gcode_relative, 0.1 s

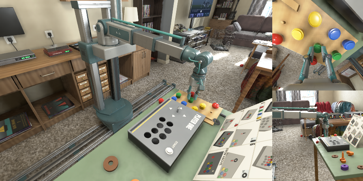R 817 0 47, 0 0 -100, -81 -59 0, 24. Base. Camera 1004 -672 513, -57 60 -57, 72 69 1

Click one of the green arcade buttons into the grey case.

G91 G1 X0.1 Y-0.1 Z4.9 A0.0 B0.0 C0.0 S11.8
